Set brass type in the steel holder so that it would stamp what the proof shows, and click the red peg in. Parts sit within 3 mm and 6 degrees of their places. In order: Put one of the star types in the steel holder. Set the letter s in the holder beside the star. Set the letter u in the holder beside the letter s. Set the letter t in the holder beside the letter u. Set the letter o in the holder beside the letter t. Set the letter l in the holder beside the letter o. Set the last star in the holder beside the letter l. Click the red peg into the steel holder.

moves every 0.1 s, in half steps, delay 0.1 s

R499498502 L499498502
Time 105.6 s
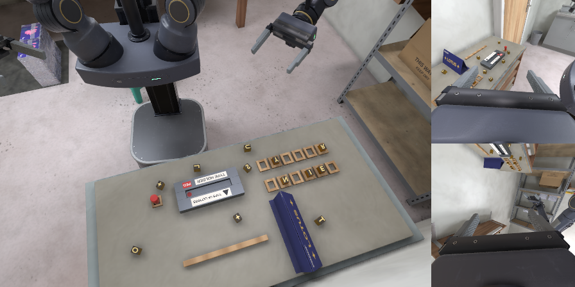C561 R396592348596519478516529594110e344536425 L536616378437537431427504568110e519543442

B503500505
B511500517
B523500534
B533501549
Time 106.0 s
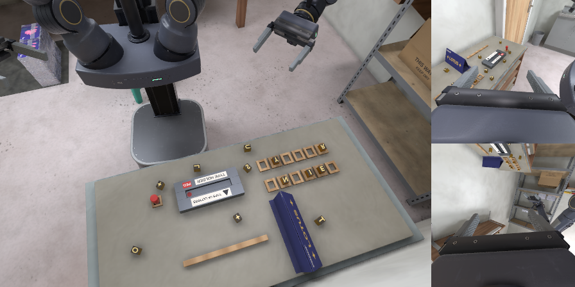C561 R399592345596519481513529595110e345536421 L539615379440536429425504566110e519543442

B540501561
B544502568
R500500500 B544502568
B542502565
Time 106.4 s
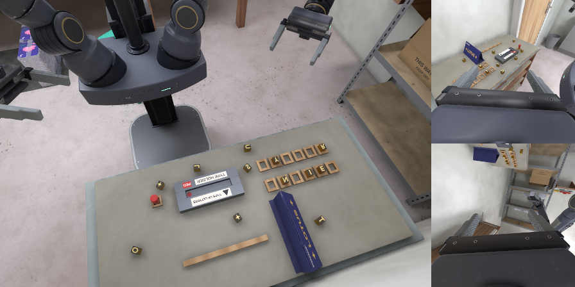C561 R423592325598519499496528596110e354536393 L554616384454537419414504551110e522543443

B536501556
B528501544
B519500529
B507500511
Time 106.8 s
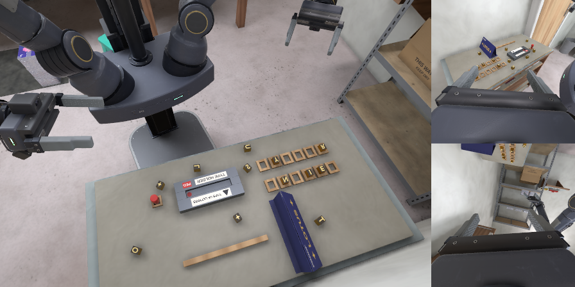C561 R446593312597519514481528594110e368536367 L566616391467537413407504537110e526543444

hold
hold
hold
hold
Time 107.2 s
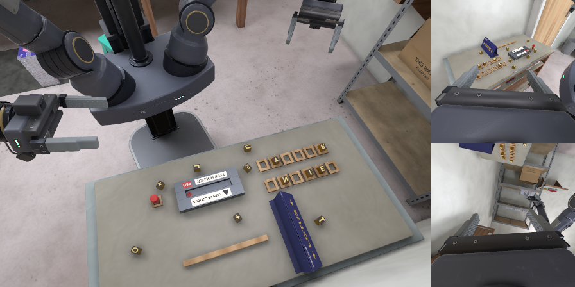C561 R446592312597519515480529594110e370536364 L566616392467537413407504537110e526543445

hold
hold
R499502502500500500460
R499522502499504504460
R500544500500508510460
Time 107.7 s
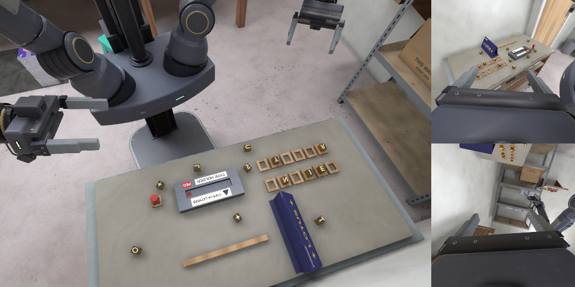C561 R447593312597519515480528594110e370536364 L566616392467537413407504537110e526543445

R502562501502516518500
R502570501503520527500
R502572501504524529460
R503572499506524531460
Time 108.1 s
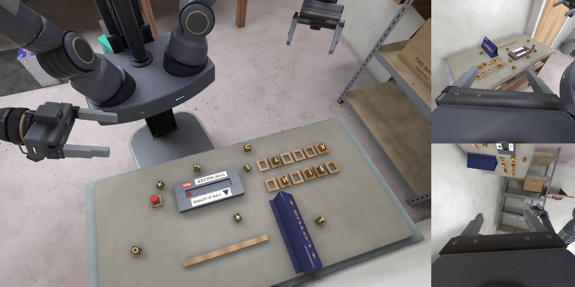C561 R447605311595531505487525596083e370536364 L566616391467537413407504537110e526543445

R503574499507524529466
R503574499508524530500
R502572501509524528500
R502574501511524527500
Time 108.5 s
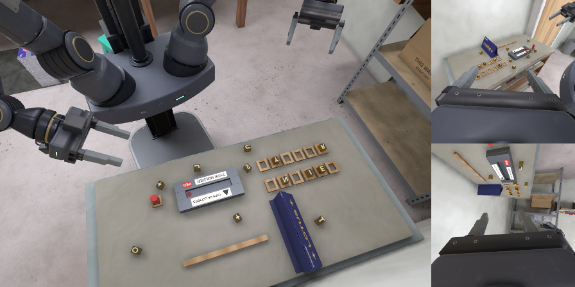C561 R448621311586551491499518598060e370536365 L566616392467537413407504537110e526543445

R503574499512524528500
R503574499512524528500
R503574499513524526500
R501572498515524525500
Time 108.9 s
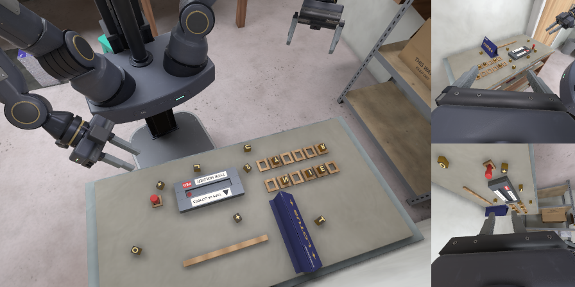C561 R450637311571568483513511598036e372537358 L566616392467537413407504537110e526543445

R503572499516524526500
R503574499517522524500
R503568499514520519500
R500558500511516515500
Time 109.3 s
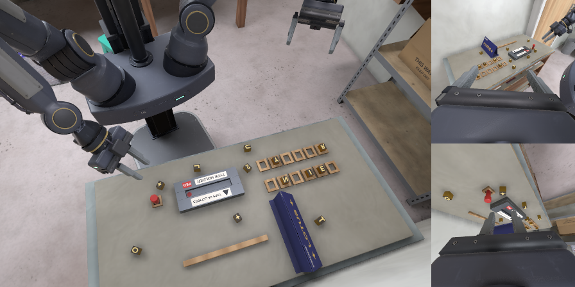C561 R450650311556580481527504596036e382540346 L566616392467537413407504537110e526543445

R499544502
R499528502503504502500
R494516501
hold
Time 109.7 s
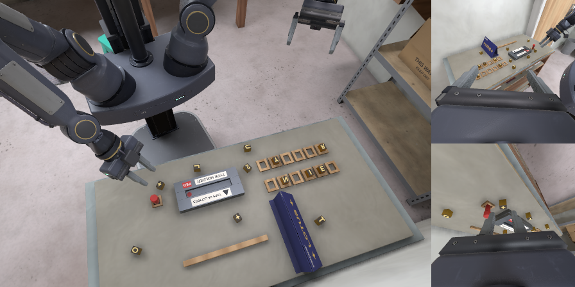C561 R451663311547586482536500593036e387544336 L566616392467537413407504537110e526543445

R499500502
hold
hold
hold
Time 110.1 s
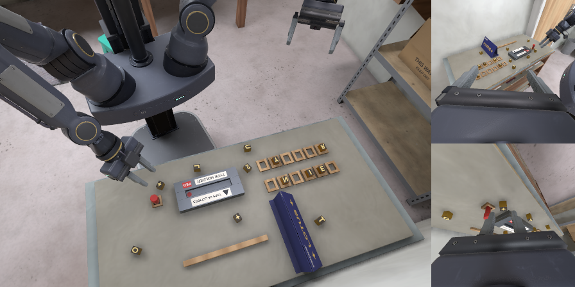C561 R451663311547586482536500593036e386545335 L566616392467537413407504537110e526543445

hold
hold
R496498502
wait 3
R508522498
R521542495
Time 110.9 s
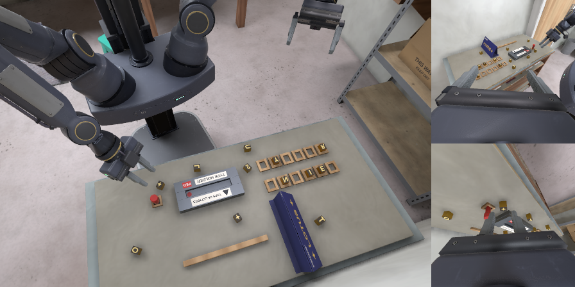C561 R451663311547586482536500593036e386545336 L566616392467537413407504537110e526543445

R521542490
R517530493
R511520498
R506510499
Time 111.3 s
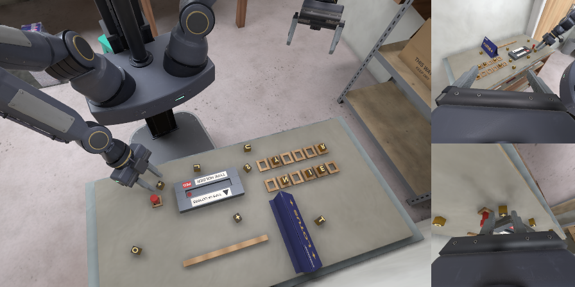C561 R455671309547587482536500593036e384555323 L566616391467537413407504537110e526543445

R500504500
hold
hold
hold
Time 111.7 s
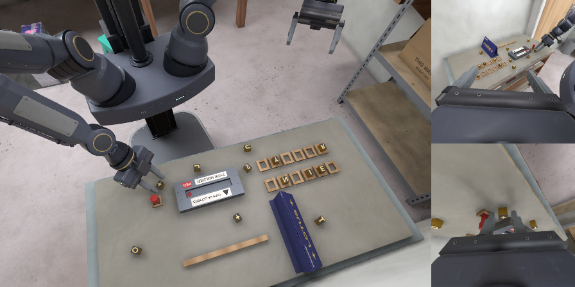C561 R456673309547586482536500593036e384558321 L566616392467537413407504537110e526543445

R499498502500500500464 L497498501500500500460
L497498501500500500460
L499498502500500500460
L499498502500500500460
L499498502500500500460
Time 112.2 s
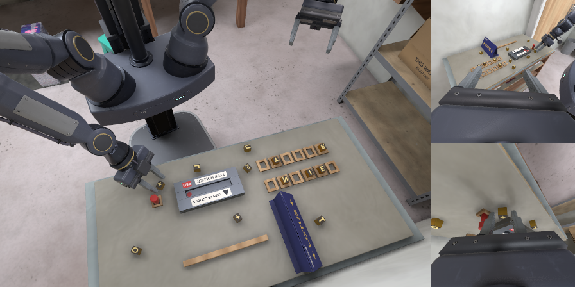C561 R456673309547586482536500593033e384557321 L566616391467537413407504537087e526543445

L497500501500500500463
hold
hold
hold
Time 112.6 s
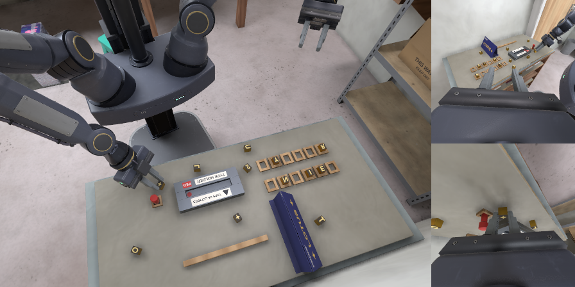C561 R456673309547586482536500593020e384557321 L566616391467537413407504537036e526543445

hold
R497488501 L493502495501504498500
R497466501 L487512484504510498500
R508454503500496500500 L484516477508516496500
R525452503498490499500 L486514481509520494500
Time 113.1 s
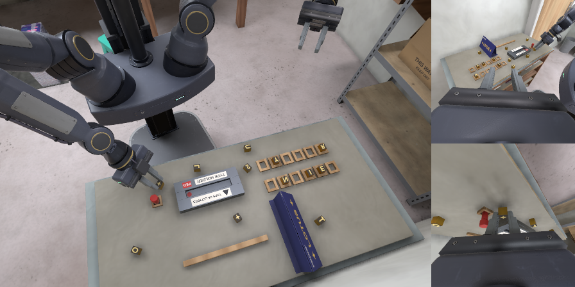C561 R456670309547586482536500593020e386554325 L565617390465538415408504540036e527543444

R536456501498488499500e578450566 L489510485509522494500
R546460500500484500500e577464558 L490510486509524494500
R565466501500474500500e572480540 L488512482512530494500
R577476502499468502500e570498519 L486512481514534490500
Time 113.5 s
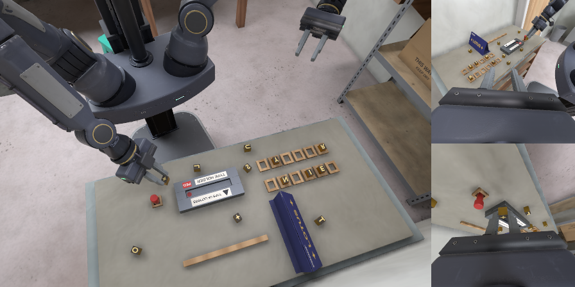C561 R463661309549586486527500596020e401543338 L563620386453545424416504554036e530545442

R585484500500466500500e569508506 L485512480514536487500
R588490503498466499500e566518497 L485514483512536486500
R588496503498466499500e563524490 L486514481511534488500
R590498504500466500500 L486512481509536487500
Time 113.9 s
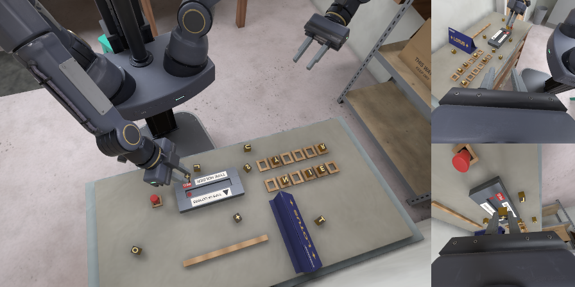C561 R481657309550587498504500600020e415544341 L560623382440556443433504574036e534547439

R588502503501466498500 L485512480510536485500
R581506503499470497500 L485514480509534484500
R569510502499474497500 L485512480509536484500
R552512502500482500500 L485514483507536483500
